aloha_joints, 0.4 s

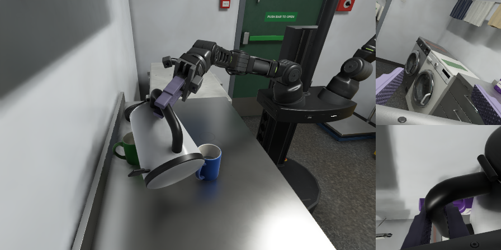R joints 84 57 99 50 -90 32 74, 582 -840 298, 80 -54 -25, -38 -13 -92, 23. L joints 9 0 -20 142 109 59 35, 522 212 183, 86 -50 -7, -46 -84 28, 110. Torso joints 540. Camera 998 -845 513, -83 13 -53, 15 99 1
[0.163, 0.002, -0.352, 2.486, 1.903, 1.035, 0.608, 1.00, 1.464, 0.990, 1.736, 0.875, -1.563, 0.558, 1.293, 0.21, 0.540]

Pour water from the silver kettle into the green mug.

[0.164, 0.004, -0.354, 2.486, 1.901, 1.038, 0.608, 1.00, 1.427, 1.050, 1.811, 0.713, -1.434, 0.575, 1.028, 0.00, 0.541]
